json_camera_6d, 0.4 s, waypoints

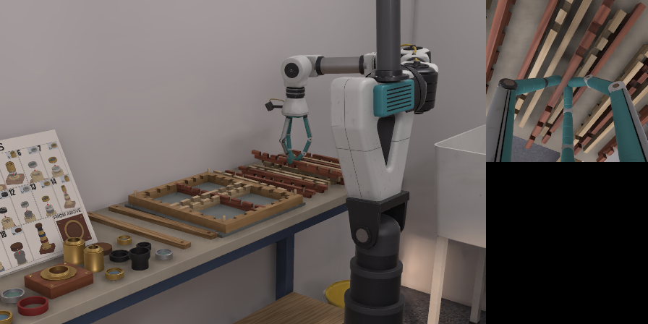R 161 -7 2435, -1 96 27, 65 -20 73, 7, tips 0 -16 199, 6 4 198, -4 4 199. Base. Camera 689, 0 -97 -26
{"arm": {"position": [0.161, -0.007, 2.435], "rotation": [-0.757, -0.179, 0.628, 0.653, -0.198, 0.731], "gripper": 0.007, "thumb": [0.000, -0.016, 0.199], "index": [0.006, 0.004, 0.198], "middle": [-0.004, 0.004, 0.199]}, "base": [0.000, 0.000, 0.000]}

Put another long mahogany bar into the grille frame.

{"arm": {"position": [0.161, -0.027, 2.429], "rotation": [-0.757, -0.177, 0.629, 0.653, -0.198, 0.731], "gripper": 0.000, "thumb": [0.000, -0.004, 0.196], "index": [0.001, -0.004, 0.195], "middle": [0.003, -0.006, 0.195]}, "base": [0.000, 0.000, 0.000]}
